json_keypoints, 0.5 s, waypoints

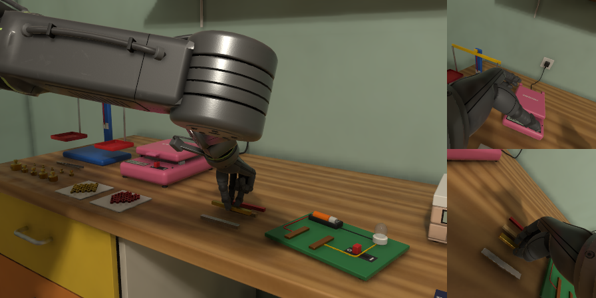R 491 -306 33, -2 -1 -100, 100 1 -2, 6, tips 13 30 105, 21 47 106, 5 48 106, -8 35 48, -18 34 44. L 509 57 238, 48 -69 -55, -83 -56 -2, 81, tips 13 10 103, 18 -89 104, 3 -89 105, -11 -90 102, -24 -88 86. Camera -146 -717 326, 81 54 -23, 56 -83 1
{"right": {"points": [492.9, -304.5, 152.7, 478.1, -305.9, 32.9, 503.7, -305.6, 32.5], "thumb": [12.7, 29.7, 104.6], "index": [20.7, 47.5, 105.7], "middle": [4.9, 48.3, 105.6], "ring": [-8.3, 34.6, 48.0], "little": [-18.0, 33.8, 43.8]}, "left": {"points": [450.9, 139.4, 303.5, 467.0, 29.0, 236.5, 550.2, 85.4, 239.0], "thumb": [12.7, 10.3, 103.3], "index": [17.7, -89.0, 104.3], "middle": [3.3, -89.5, 105.3], "ring": [-10.5, -90.1, 102.1], "little": [-23.6, -87.9, 85.7]}}

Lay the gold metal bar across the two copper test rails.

{"right": {"points": [482.4, -392.6, 180.8, 470.0, -393.3, 61.0, 489.9, -395.3, 60.7], "thumb": [13.9, 41.9, 100.6], "index": [18.8, 41.0, 103.5], "middle": [4.6, 42.7, 103.2], "ring": [-8.3, 34.7, 47.7], "little": [-18.0, 34.8, 42.8]}, "left": {"points": [450.6, 139.2, 303.5, 466.8, 28.8, 236.6, 550.0, 85.3, 239.1]}}
